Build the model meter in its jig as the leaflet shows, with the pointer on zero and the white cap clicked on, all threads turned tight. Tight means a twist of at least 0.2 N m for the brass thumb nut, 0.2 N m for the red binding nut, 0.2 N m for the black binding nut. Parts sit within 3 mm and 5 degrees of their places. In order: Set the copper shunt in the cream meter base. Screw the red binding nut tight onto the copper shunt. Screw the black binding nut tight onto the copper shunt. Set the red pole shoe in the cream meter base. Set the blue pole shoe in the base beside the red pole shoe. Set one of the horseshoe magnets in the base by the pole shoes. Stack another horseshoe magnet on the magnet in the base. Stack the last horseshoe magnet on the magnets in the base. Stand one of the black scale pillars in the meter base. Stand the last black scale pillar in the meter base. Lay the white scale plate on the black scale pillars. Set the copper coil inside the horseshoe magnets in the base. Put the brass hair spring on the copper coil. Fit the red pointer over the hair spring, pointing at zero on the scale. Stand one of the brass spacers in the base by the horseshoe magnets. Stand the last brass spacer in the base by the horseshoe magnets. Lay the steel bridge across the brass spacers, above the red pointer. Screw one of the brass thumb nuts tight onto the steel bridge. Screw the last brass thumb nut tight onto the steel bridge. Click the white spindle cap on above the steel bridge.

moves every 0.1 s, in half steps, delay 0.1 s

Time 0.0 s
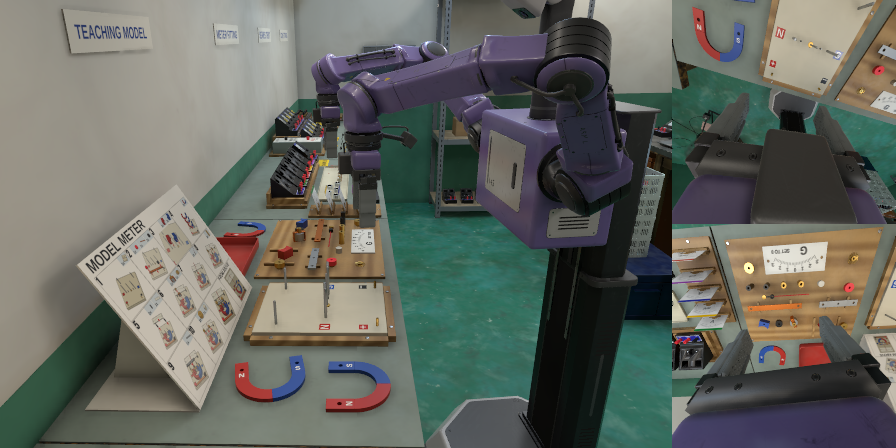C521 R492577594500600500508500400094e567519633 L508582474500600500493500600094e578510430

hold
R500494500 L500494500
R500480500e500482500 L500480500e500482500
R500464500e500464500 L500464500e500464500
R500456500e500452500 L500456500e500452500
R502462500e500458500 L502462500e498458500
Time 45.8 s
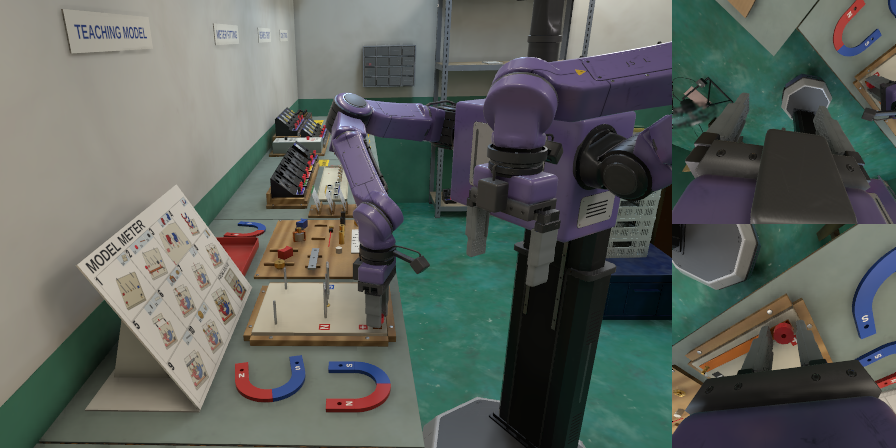C521 R515634466500600500465500406034e504544542 L551574400500600500452500588094e634511407

R500500500500378500500e490538510
R500500500500366500500e488546514
R500500500500362500500
R500500502500362500500e492536514
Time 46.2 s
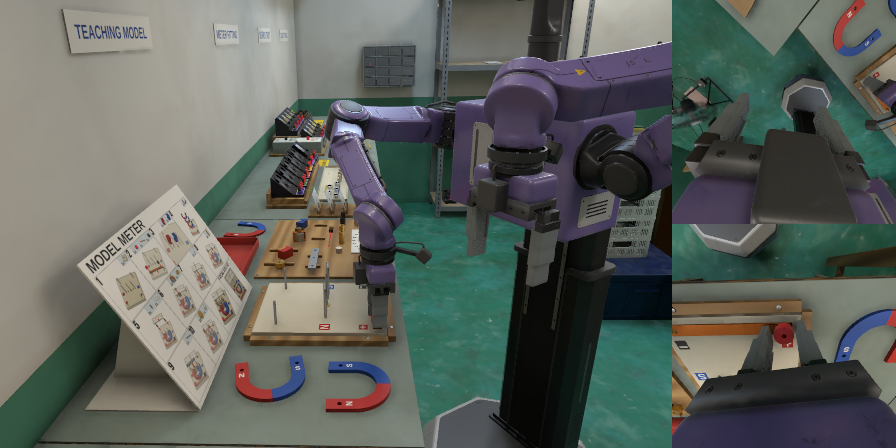C521 R515634466500600500531500405034e502551544 L551574400500600500452500588094e634511407

R500500502500362500500e494534511
R500500500500362500500e494536511
R498500500500362500500e497538507
R500500500500362500500
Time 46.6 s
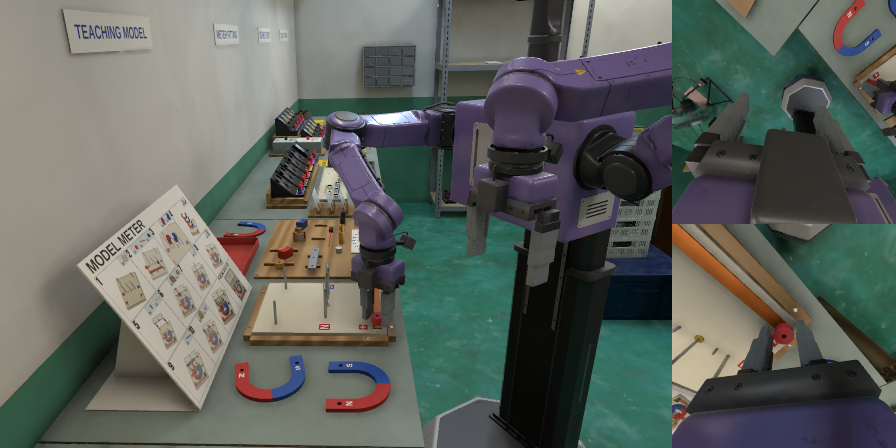C521 R515634466500600500590500457034e501557546 L551574400500600500452500588094e634511407

R500500500500362500500e499534506
R500500500500362500500
R500500500500362500500e500536510
R500500500500362500500
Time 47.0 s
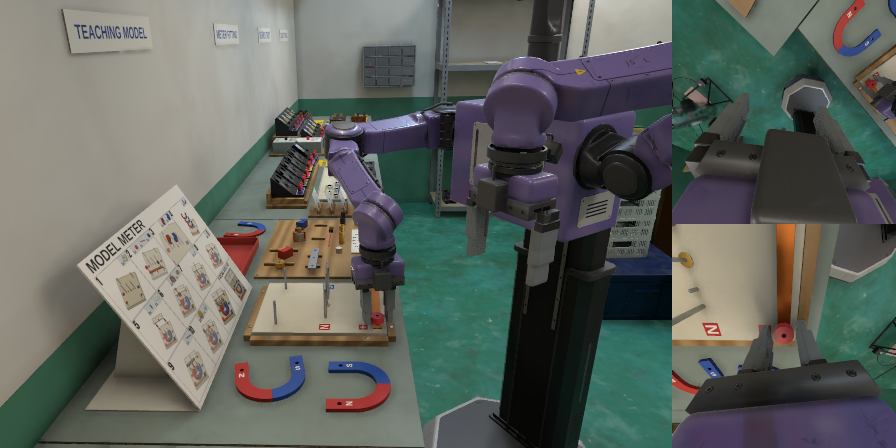C521 R515634466500600500594500535034e501562547 L551574400500600500452500588094e634511406

R500500502500364500500e501536508
R500500500500364500500
R500500500498362500500e503534506
R500500500498362500500
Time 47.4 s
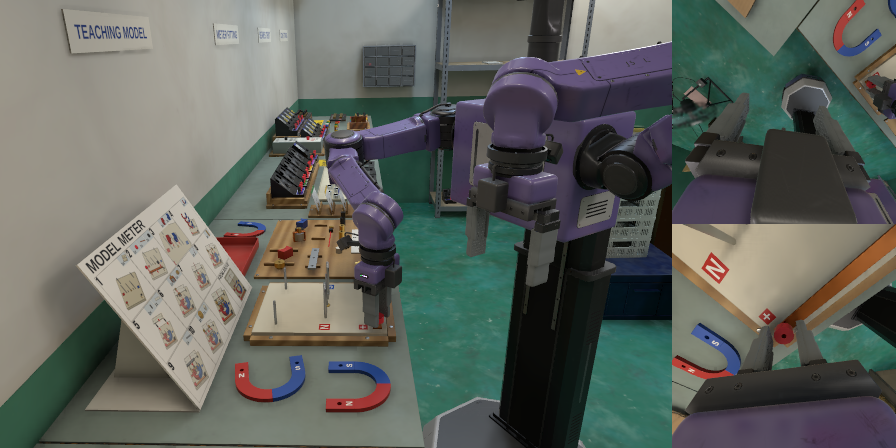C521 R515634466500600501540499592034e501567548 L551574400500600500452500588094e634511407

R500500500500362500500e505532505
R500500500500362500500
R500500500500362500500e507532503
R500500500500362500500
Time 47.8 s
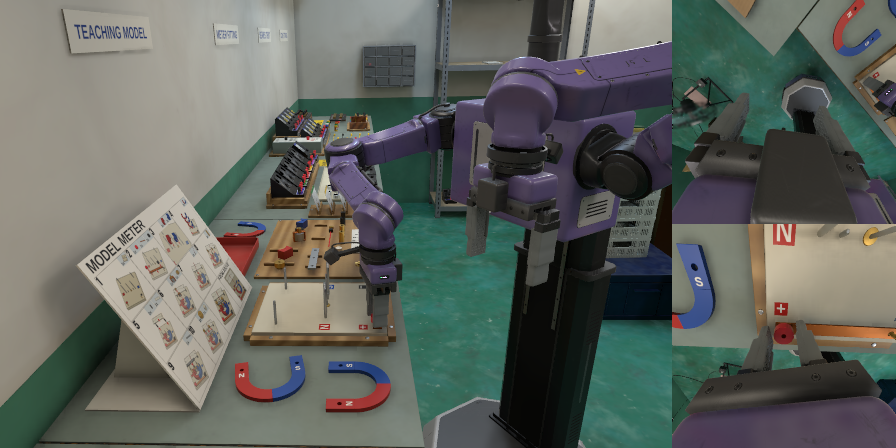C521 R515634466500600501461499592034e502572549 L551574400500600500452500588094e634511406

R500502502500362500500e507532505
R500500500500362500500
R500500500500362500500e508530501
R502500500500370500500
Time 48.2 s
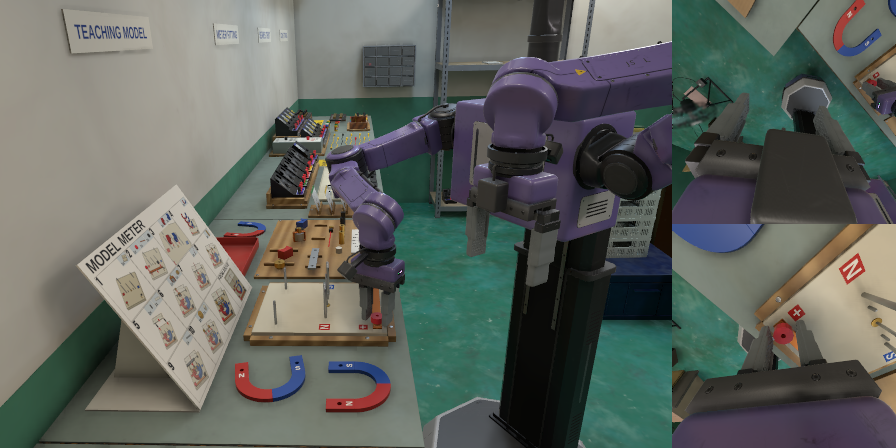C521 R515634466500600501407500536034e503577549 L551574400500600500452500588094e634511406

R500500500500406500500
hold
hold
R500500500500498498466
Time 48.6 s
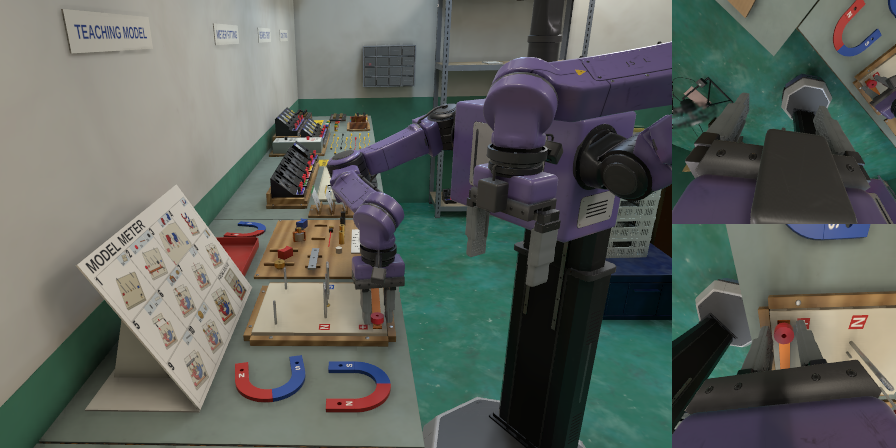C521 R515634466499600501401500486034e503579549 L551574400500600500452500588094e634511407

hold
hold
hold
R500500500500508500500
R500500500500544500500e498498502
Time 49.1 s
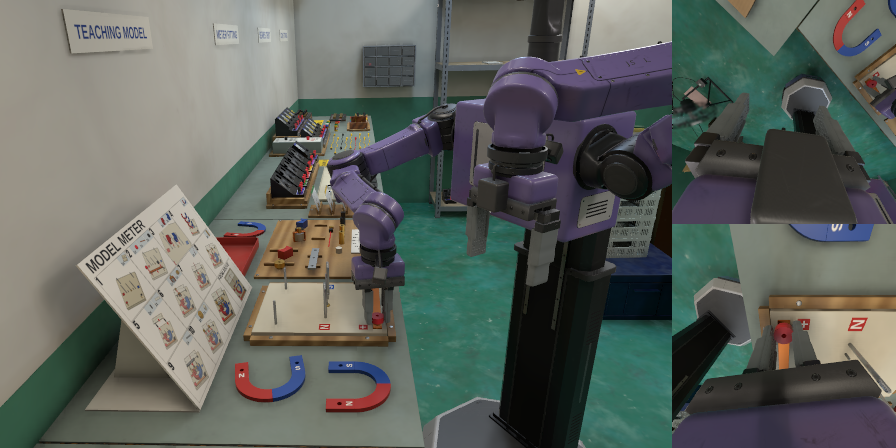C521 R515634466500600500401500486026e503578549 L551574400500600500452500588094e634511407

R500500500500588500500
R500500500500620500500e494484503
R500500500500634500500
R500500500500638500500e494478501
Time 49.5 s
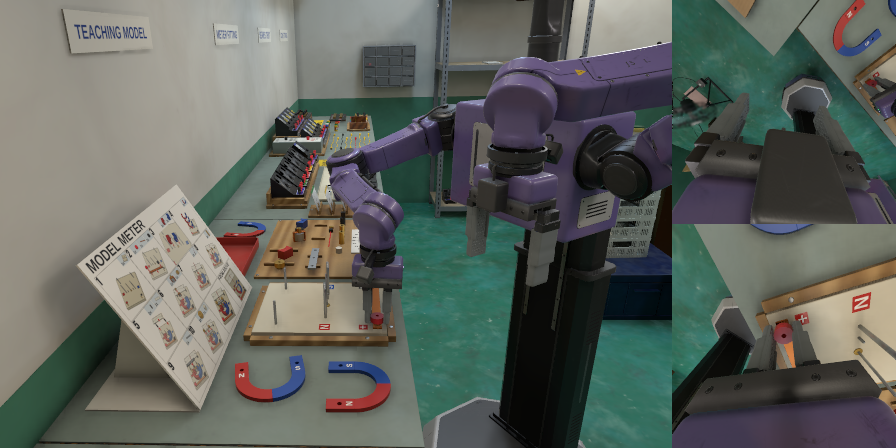C521 R515634466500600500406500534026e503576549 L551574400500600500452500588094e634511407

R500500500500638500500
R500500500500638500500e495476497
R500500500500638500500
R500500500500638502500e496476499
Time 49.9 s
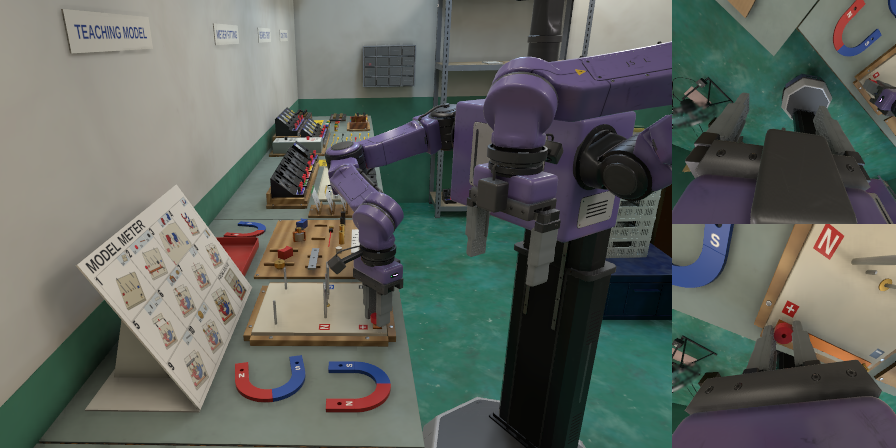C521 R515634466500600500459500591026e502571548 L551574400500600500452500588094e634511406

R500500500500638502500
R500500500500638502500e497478496
R500500502500638500500
R500500502500638500500e497472496
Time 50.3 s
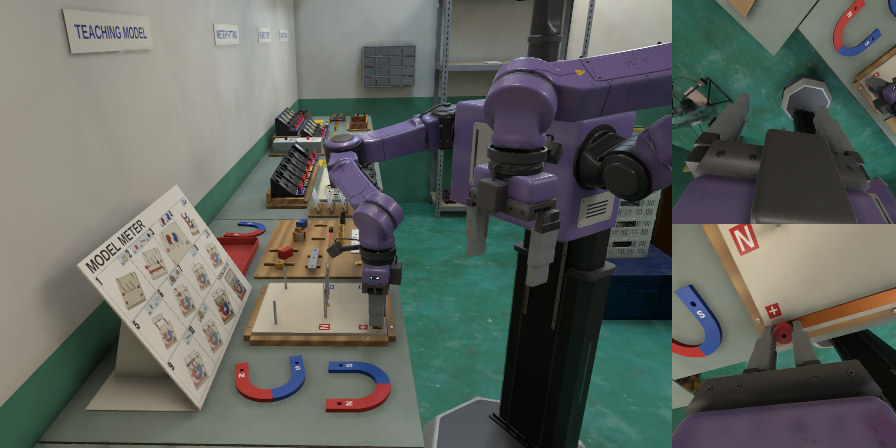C521 R515634466500600500538500593026e501567548 L551574400500600500452500588094e634511407

R500500502500638500500
R500500502500638500500e499472494
R500500502502638500500
R500500502502638500500e501474494
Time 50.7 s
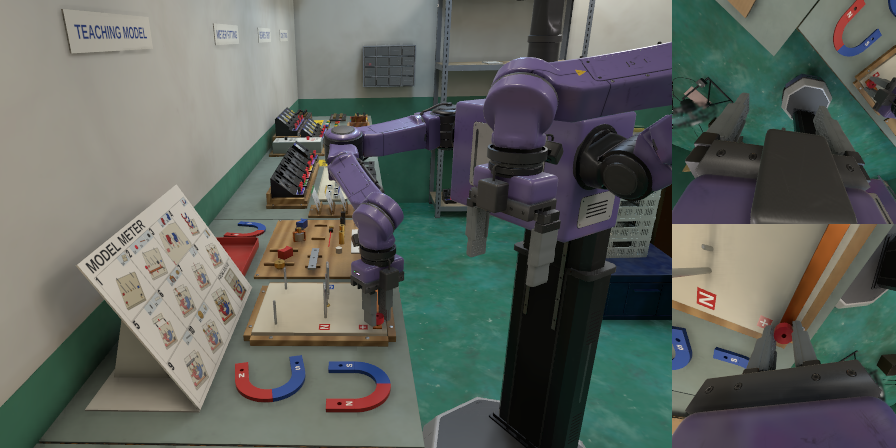C521 R515634466500600500593500537026e501561547 L551574400500600500452500588094e634511406

R500500502502638500500
R500500502502638500500e501470492
R500500502502638500500
R500500502502638500500e504464491
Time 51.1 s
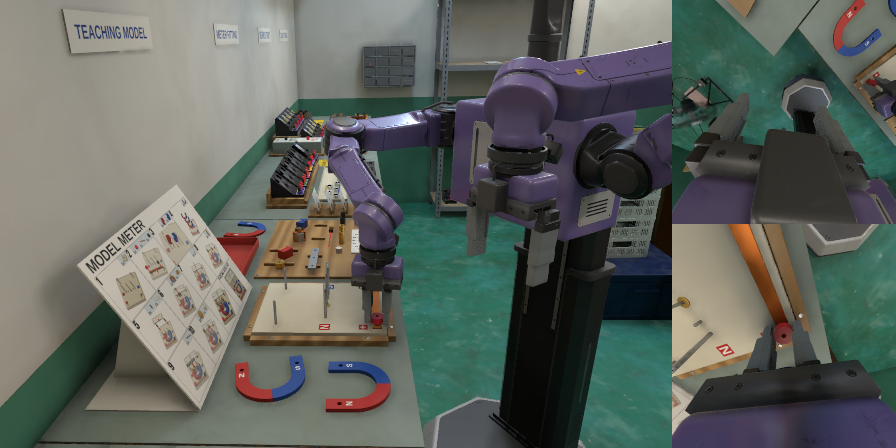C521 R515634466500600500591500459026e501556546 L551574400500600500452500588094e634511406

R500500502500638500500e506466487
R500500502500638500500
R500500502500638500500e508464488
R500500500500638500500
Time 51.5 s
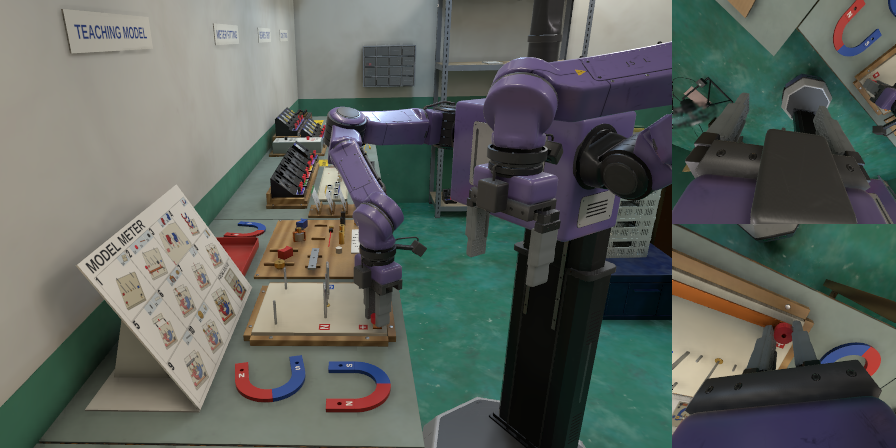C521 R515634466500600500533500406026e502549544 L551574400500600500452500588094e634511406

R500500500500632500500e510466488
R500500500500594500500
R500500500500550500500
hold
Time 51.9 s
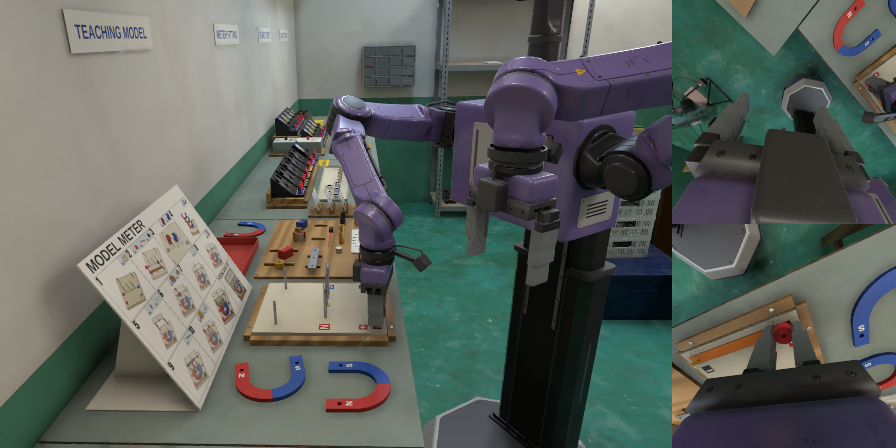C521 R515634466500600500466500406026e504545542 L551574400500600500452500588094e634511407

hold
hold
R500500500500500500510
R500500500500500500508
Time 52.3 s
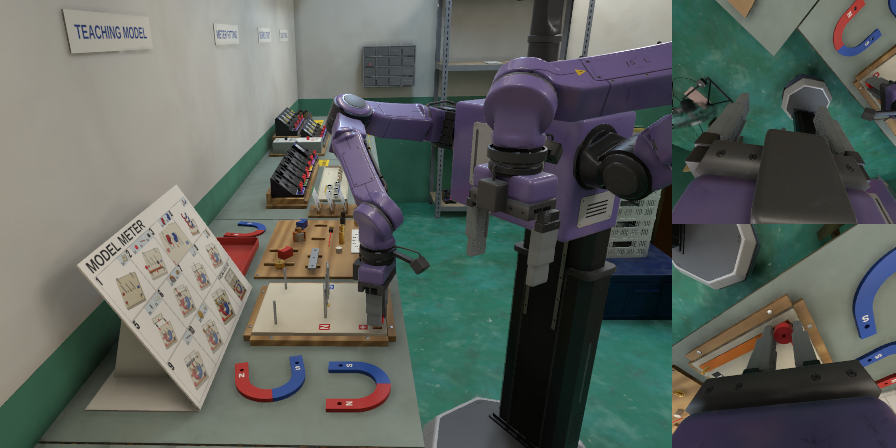C521 R515634466500600500463500407034e504545542 L551574400500600500452500588094e634511407

hold
hold
R500498500500492500500
R500498500500456500500
R500498502500412500500e492526510
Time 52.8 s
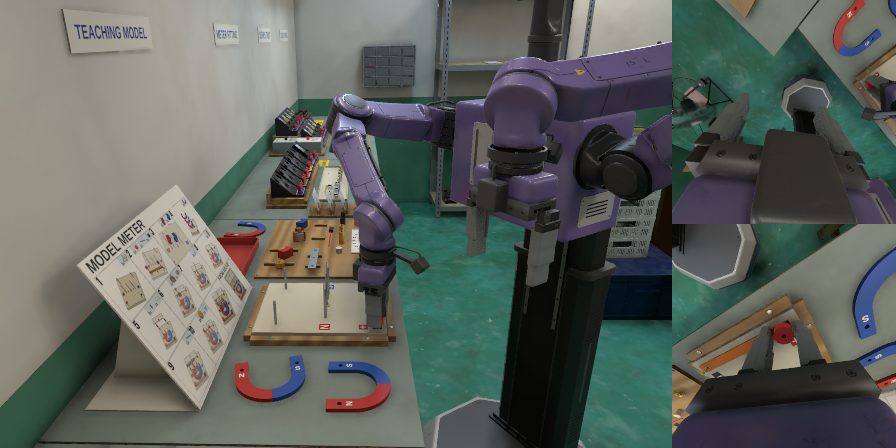C521 R515634466500600500465500406034e503545542 L551574400500600500452500588094e634511406

R500500502500378500500
R500502502500366500500e488546514
R500500500500364500500
R500500500500362500500e492544512
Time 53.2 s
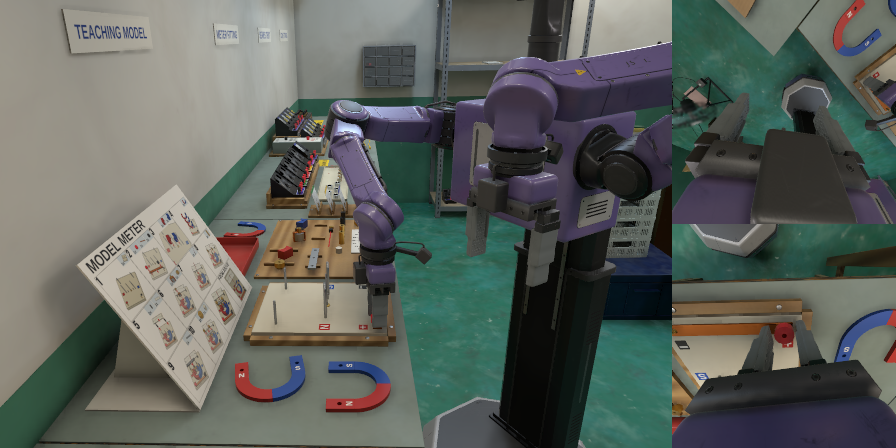C521 R515634466500600500531500405034e502551544 L551574400500600500452500588094e634511406

R500500500500362500500
R500502500500362500500e496536511
R500502500500362500500e497536509
R500500500500362500500
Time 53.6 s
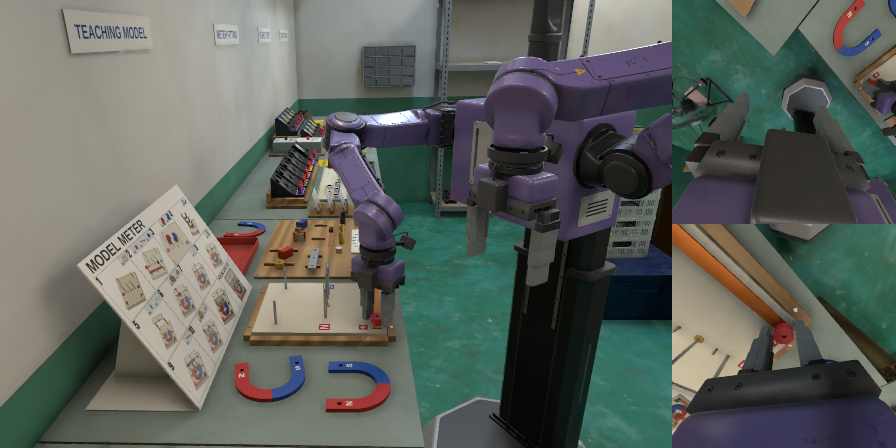C521 R515634466500600500590500456034e501557546 L551574400500600500452500588094e634511406

R500498500500362500500e499534506
R500500500500362500500
R500502502500362500500e501536504
R500500500500362500500e501532506
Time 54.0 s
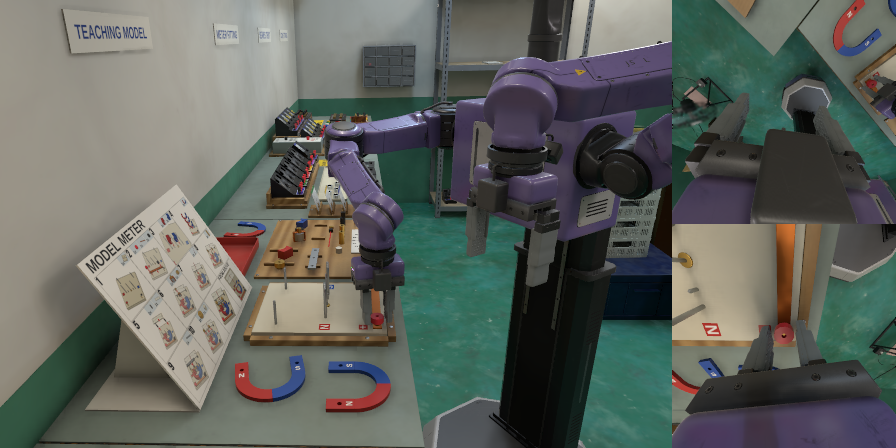C521 R515634466500600500594500535034e501562547 L551574400500600500452500588094e634511406

R500500502500362500500e501536508
R500500500500362500500
R500500500500362500500e503530506
R500500500500362500500
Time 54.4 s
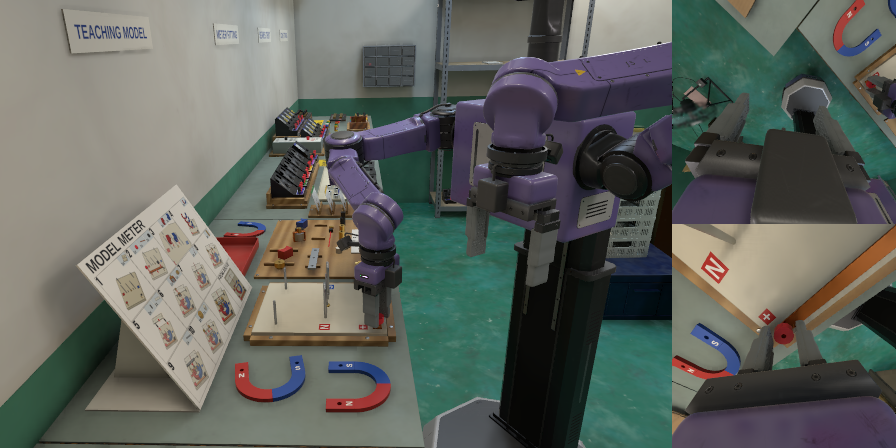C521 R515634466500600501540499592034e501568548 L551574400500600500452500588094e634511407

R500500500498362500500e505534505
R500500500498362500500
R500500500500362500500e507534505
R500500500500362500500
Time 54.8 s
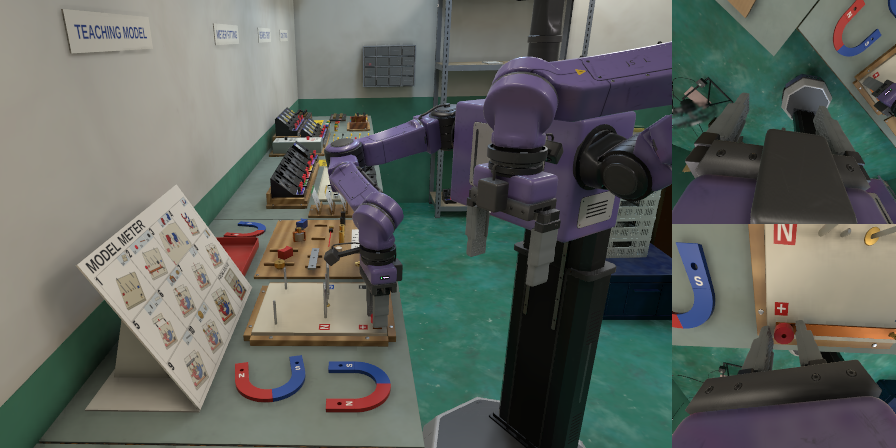C521 R515634466500600500461500592034e502573549 L551574400500600500452500588094e634511407

R500500500500362500500e507530503
R500500500500362500500
R500500500500362500500e508528501
R500500502500370500500
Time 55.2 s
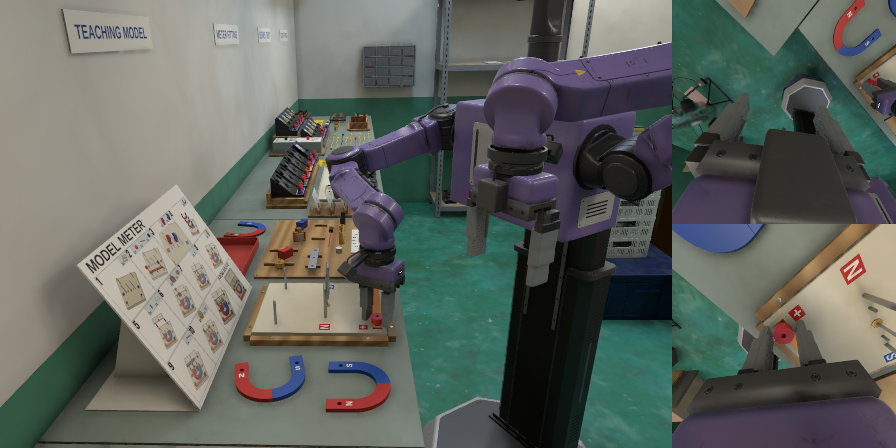C521 R515634466500600500407500536034e503577549 L551574400500600500452500588094e634511407

R500500502500408500500
R500500500500450500500
hold
R500500500500498500466
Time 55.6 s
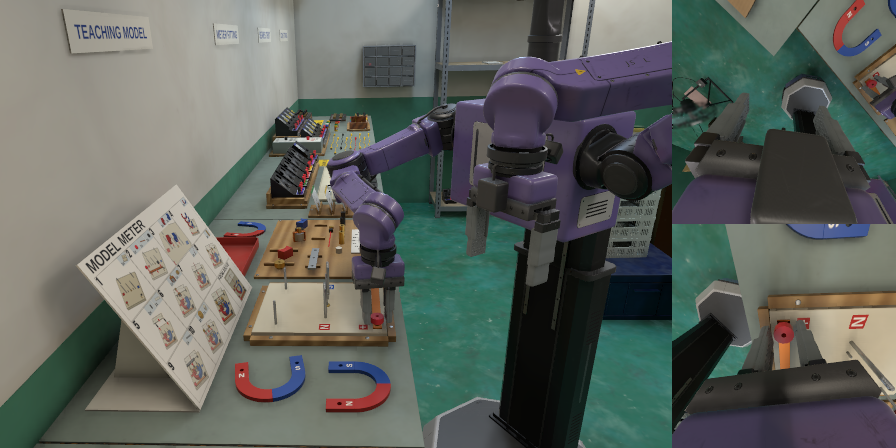C521 R515634466500600500401500486034e503579549 L551574400500600500452500588094e634511407

hold
hold
R500500500500500500500
R500500500500506500500
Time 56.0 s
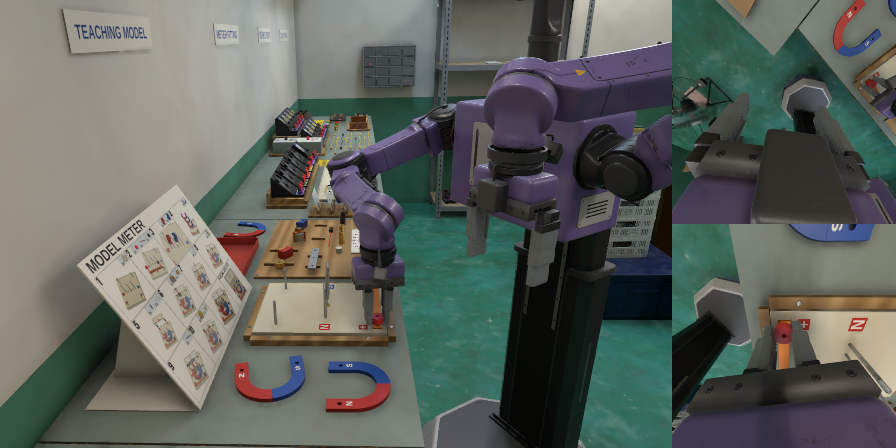C521 R515634466500600500401500486025e503579549 L551574400500600500452500588094e634511407

R500500500500542500500e500498500
R500500500500584500500
R500500500500616500500e494484503
R500500500500630500500
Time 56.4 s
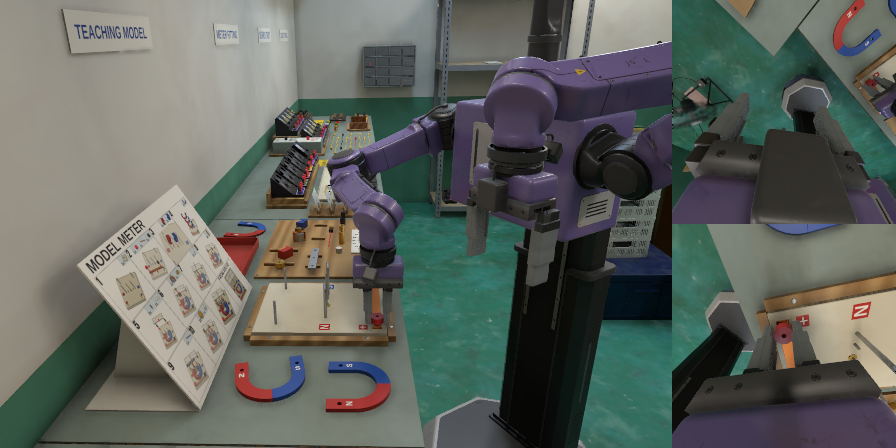C521 R515634466500600500403500523025e503577549 L551574400500600500452500588094e634511406

R500500500500632500500e494480501
R500500500500632500500
R500500500500632500500e494476501
R500500502500632500500e494476499
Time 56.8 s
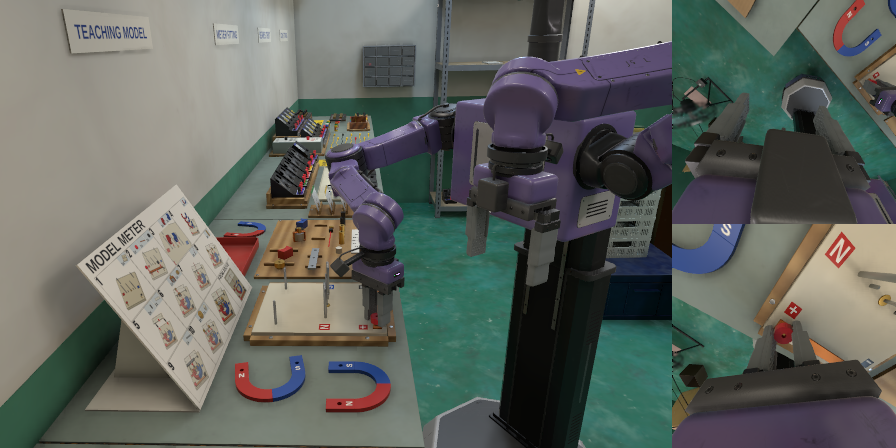C521 R515634466500600500446500584025e502573549 L551574400500600500452500588094e634511406

R500500502500632502500
R500500502500632502500e496476499
R500500502500632500500
R500500502500632500500e497476496
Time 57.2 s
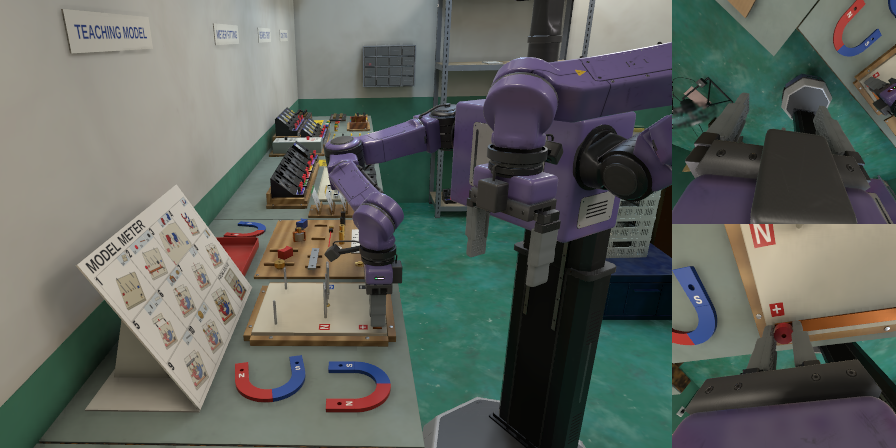C521 R515634466500600500520500598025e501569548 L551574400500600500452500588094e634511407

R500500502500634500500
R500500502500634500500e499474492
R500500502500632500500
R500500502500632500500e499476496
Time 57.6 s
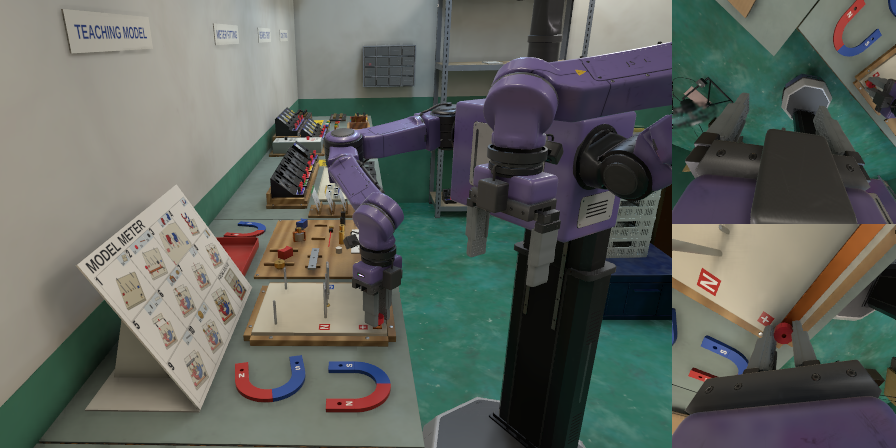C521 R515634466500600500583500556025e501564547 L551574400500600500452500588094e634511406

R500500502500632500500
R500500502500632500500e501470492
R500500502500632500500e501470494
R500500502500632500500
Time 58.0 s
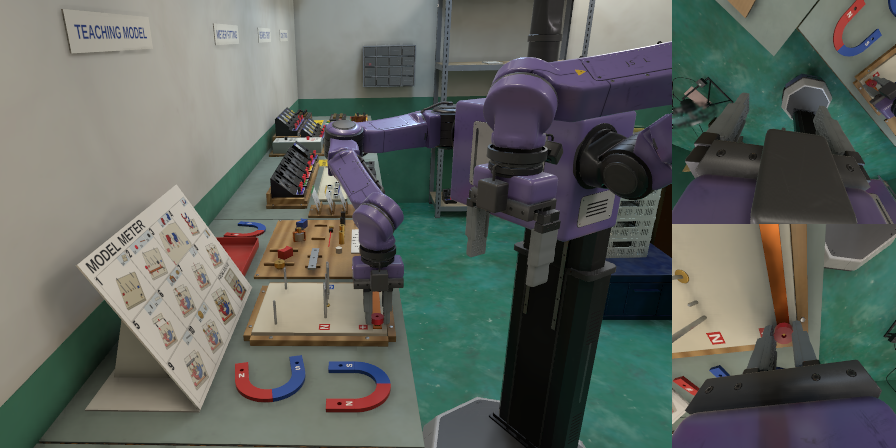C521 R515634466500600500598500482025e501559546 L551574400500600500452500588094e634511406

R500500502502632500500e504468489
R500500502502632500500e504466491
R500500502500632500500e504470491
R500500502500634500500
